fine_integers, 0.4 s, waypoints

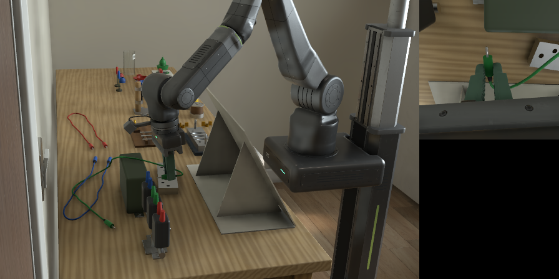R 537 187 103, -11 0 -99, 11 -99 -1, 11. Base. Camera 787 1460 692, -25 -90 -36, -97 25 4
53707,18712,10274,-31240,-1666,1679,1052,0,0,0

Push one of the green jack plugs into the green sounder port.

54196,16831,7190,-31393,-117,1931,0,-13,-13,2
